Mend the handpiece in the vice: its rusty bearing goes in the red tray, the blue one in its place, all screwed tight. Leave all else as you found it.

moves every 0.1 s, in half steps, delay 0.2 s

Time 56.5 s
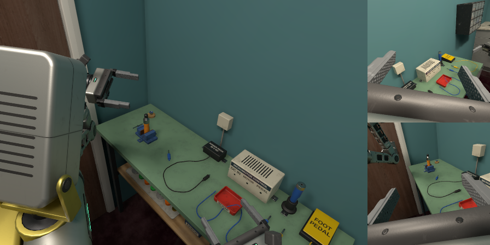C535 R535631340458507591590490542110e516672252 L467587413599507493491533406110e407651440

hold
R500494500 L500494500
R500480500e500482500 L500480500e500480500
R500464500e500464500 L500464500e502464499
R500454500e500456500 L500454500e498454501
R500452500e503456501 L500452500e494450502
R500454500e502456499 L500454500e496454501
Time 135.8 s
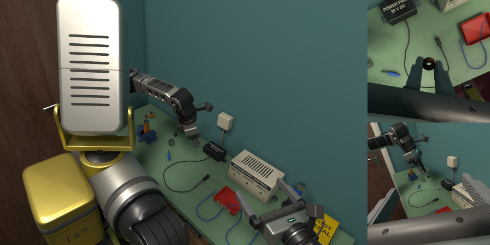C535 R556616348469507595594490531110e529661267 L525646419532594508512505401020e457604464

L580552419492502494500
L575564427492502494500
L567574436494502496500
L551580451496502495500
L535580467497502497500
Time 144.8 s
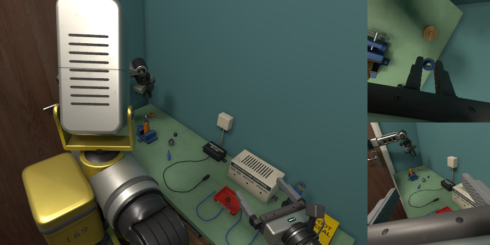C535 R556616348469507595594490531110e529661267 L465649509512593536545463582021e394608462

L504506398461472502500
L504524417460472507500
L503534446465472509500
L502538474475476508500
L501526489485486505500
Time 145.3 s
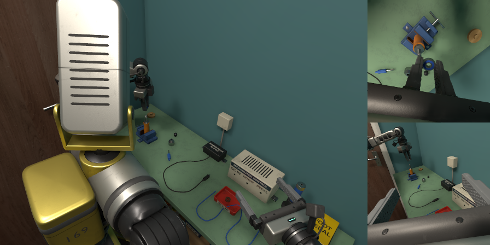C535 R556616348469507595594490531110e529661267 L465649483504600509520490597021e393607462

L501510496
L502502499500498500500
hold
hold
L500502500
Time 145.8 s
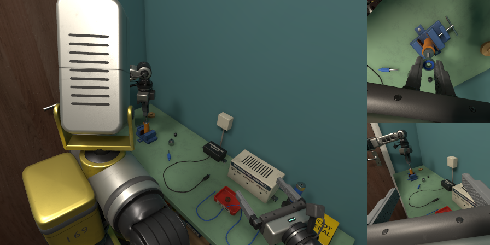C535 R556616348469507595594490531110e529661267 L465654481500600500511500599021e396608463

L500506500500510500500
L500508500500550500500
L500508500500592500500
L500506500500610500500
L501506502500614500500e498496501
L501508502500614500500
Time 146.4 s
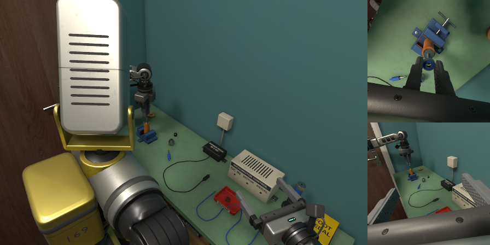C535 R556616348469507595594490531110e529661267 L465655481500600500546500589021e396609463

L500508500500614500500
L500510500500616500500
L500510500500616500500
L500510500500616500500
L500510500500616500500
